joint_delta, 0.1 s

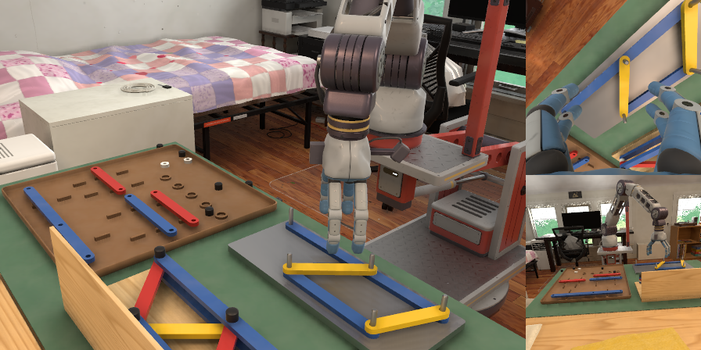R joints -31 37 90 0 53 -19, 838 320 96, 0 1 -100, 63 77 1, 100, tips 18 -57 147, 18 58 147, -18 59 147, -18 -59 147. Torso joints 291. Base. Camera 1380 802 508, -57 -71 -42, -78 62 1

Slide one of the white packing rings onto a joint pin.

R540470543499489490487t500504500i500489500m500489500r500511500
